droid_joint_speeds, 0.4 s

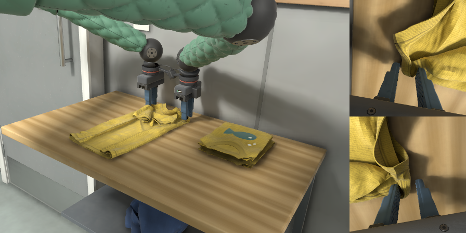R joints 82 21 -107 68 88 -67 -42, 943 -85 847, 4 0 -100, 100 1 4, 26. L joints 87 19 -117 67 96 -61 -42, 950 88 849, 4 0 -100, -100 0 -4, 26. Torso joints 782. Base. Camera -13 -658 1283, 78 51 -37, 56 -82 5

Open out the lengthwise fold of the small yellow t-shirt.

[0.01, 0.01, -0.03, 0.04, -0.22, 0.17, 0.13, 0.77, 0.06, 0.01, -0.10, 0.08, -0.20, 0.22, 0.18, 0.76, 0.004, 0.000, 0.000, 0.000]
